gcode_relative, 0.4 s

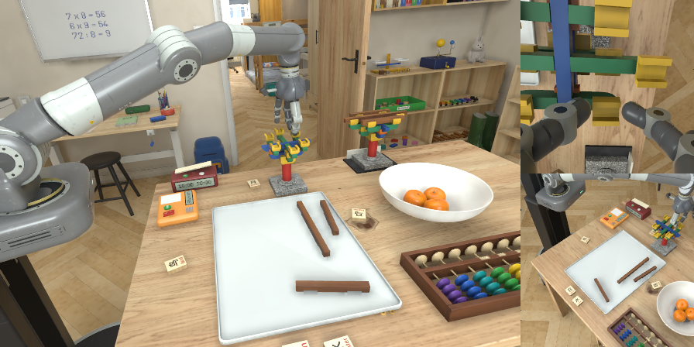R 810 139 211, 4 4 -100, 26 97 5, 30, tips 0 -28 175, 30 98 176, 0 25 177, -30 95 176. Base. Camera 276 -743 552, 37 81 -45, 89 -44 -7

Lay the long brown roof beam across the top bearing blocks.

G91 G1 X-29.8 Y-71.7 Z38.9 A0.1 B0.5 C-15.0 S31.5
M100 (thumb) 0.0 0.7 0.6
M100 (index) 0.0 21.7 -14.6
M100 (middle) 0.0 1.0 0.8
M100 (ring) 0.0 23.8 -14.1
